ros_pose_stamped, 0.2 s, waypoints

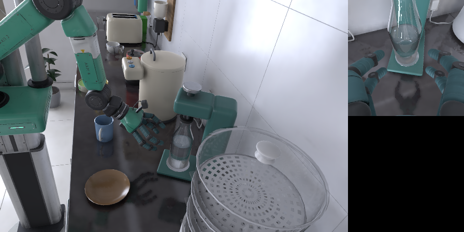R 232 561 1020, 24 78 -57, 96 -29 0, 75, tips 18 -45 147, 18 47 147, -18 46 147, -18 -46 147. Camera 901 359 1622, -76 29 -58, 27 96 12
pose: {position: {x: 0.2315, y: 0.5609, z: 1.0197}, orientation: {x: -0.714, y: -0.526, z: -0.370, w: 0.275}}
gripper: {position: 0.0754}
thumb: {thumb_x: 0.0184, thumb_y: -0.0448, thumb_z: 0.1468}
index: {index_x: 0.0184, index_y: 0.0465, index_z: 0.1469}
middle: {middle_x: -0.0184, middle_y: 0.0459, middle_z: 0.1470}
ring: {ring_x: -0.0184, ring_y: -0.0459, ring_z: 0.1469}

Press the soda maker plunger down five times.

pose: {position: {x: 0.2280, y: 0.5478, z: 1.1244}, orientation: {x: -0.715, y: -0.527, z: -0.369, w: 0.275}}
gripper: {position: 0.0513}
thumb: {thumb_x: 0.0184, thumb_y: -0.0372, thumb_z: 0.1468}
index: {index_x: 0.0184, index_y: 0.0283, index_z: 0.1469}
middle: {middle_x: -0.0184, middle_y: 0.0279, middle_z: 0.1470}
ring: {ring_x: -0.0184, ring_y: -0.0279, ring_z: 0.1470}
